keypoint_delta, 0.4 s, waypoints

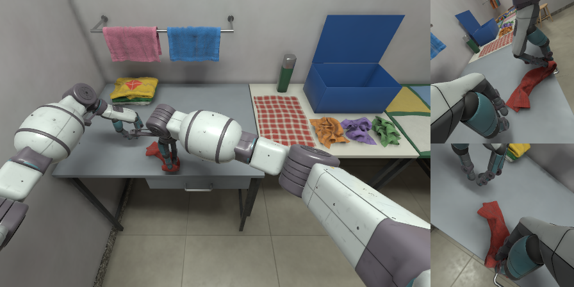R -186 700 510, 3 92 -39, -5 39 92, 0, tips 21 45 154, 30 64 155, 6 63 154. L -367 670 638, -1 100 0, -91 -1 -42, 4, tips 21 -46 153, 30 -70 154, 6 -70 154. Base. Head 0 49. Camera 1543, 0 75 66, 100 0 0

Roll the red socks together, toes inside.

R497514530504475462504481458t502519494i499487495m501496498 L500500500t501500500i500500500m500500500 B500500500
